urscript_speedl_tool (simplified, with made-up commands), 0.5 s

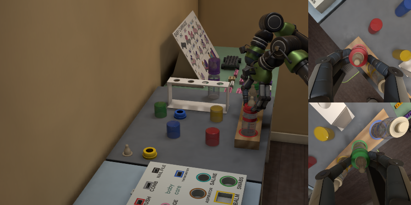R 351 687 1501, 1 100 5, 82 -3 58, 35, tips 0 -25 143, 12 26 146, -12 27 146. L 304 687 1319, -28 94 -18, -46 3 89, 35, tips 0 24 144, 12 -27 146, -12 -28 145. Base. Camera 831, -2 45 89, 100 5 0

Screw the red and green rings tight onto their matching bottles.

right: speedl(in_tool([0.002, 0.002, -0.030, -0.01, -0.02, 0.63]), a=5)
right: rq_move(214)
right: set_thumb([0.000, 0.000, 0.000])
right: set_index([0.000, 0.000, 0.000])
right: set_middle([0.000, 0.000, 0.000])
left: speedl(in_tool([-0.003, -0.003, 0.001, -0.40, 0.03, 1.23]), a=5)
left: rq_move(215)
left: set_thumb([0.000, -0.007, -0.006])
left: set_index([0.000, 0.003, -0.002])
left: set_middle([0.000, 0.003, -0.001])
set_base([0.000, 0.000, 0.000])
